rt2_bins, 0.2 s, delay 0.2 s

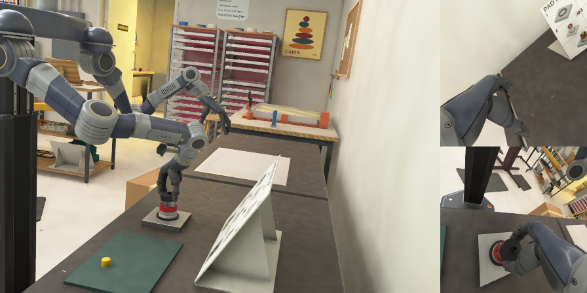R 465 53 836, 8 -6 -100, -81 58 -10, 48, tips 15 14 124, 24 77 125, 6 77 125, -10 43 56, -22 42 51. L 482 437 1003, 0 0 -100, -100 0 0, 96, tips 15 12 123, 21 -106 124, 4 -106 125, -13 -107 122, -28 -104 102. Base. Camera 911 -1114 1286, -24 95 -21, 96 26 11

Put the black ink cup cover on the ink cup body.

0 128 128 124 132 134 128 167 128 128 128 128 128 128 128 128 128 128 128 128 128 128 128 128 128 128 128 128 128 0 128 128 128 128 128 128 128 128 128 128 128 128 128 128 128 128 128 128
